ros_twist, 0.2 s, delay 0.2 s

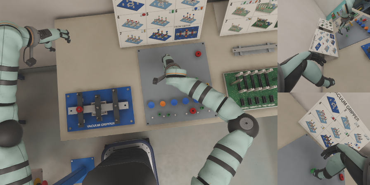R 574 -289 82, -1 0 -100, 99 -10 -1, 44, tips 13 11 105, 20 68 106, 5 68 105. L 662 122 296, 0 0 -100, -49 87 0, 50, tips 13 -8 105, 20 -71 106, 5 -71 106. Base. Camera 308 -125 1042, 17 -2 -99, -15 -99 0

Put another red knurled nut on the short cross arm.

right_twist: {linear: {x: 0.066, y: -0.224, z: -0.031}, angular: {x: 0.01, y: -0.02, z: 0.12}}
right_gripper: {position: 0.044}
right_thumb: {thumb_x: 0.000, thumb_y: 0.000, thumb_z: 0.000}
right_index: {index_x: 0.000, index_y: 0.000, index_z: 0.000}
right_middle: {middle_x: 0.000, middle_y: 0.000, middle_z: 0.000}
left_twist: {linear: {x: 0.000, y: 0.000, z: 0.000}, angular: {x: 0.00, y: 0.00, z: 0.00}}
left_gripper: {position: 0.050}
left_thumb: {thumb_x: 0.000, thumb_y: 0.000, thumb_z: 0.000}
left_index: {index_x: 0.000, index_y: 0.000, index_z: 0.000}
left_middle: {middle_x: 0.000, middle_y: 0.000, middle_z: 0.000}
cmd_vel: {linear: {x: 0.000, y: 0.000}, angular: {z: 0.00}}
